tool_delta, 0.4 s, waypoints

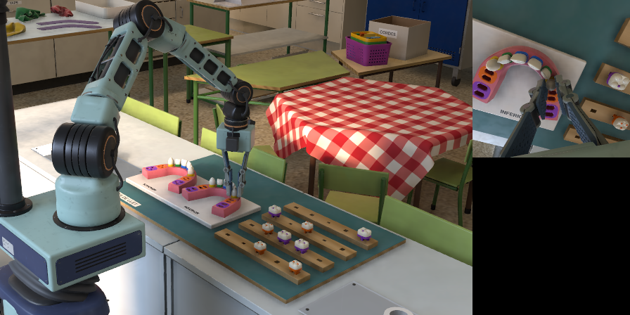R 14 804 1791, 0 100 -1, 97 -1 -22, 17. Base. Camera 882, 1 37 93, 100 -2 0

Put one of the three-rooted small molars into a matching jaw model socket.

R500500501500500499515 B500500500
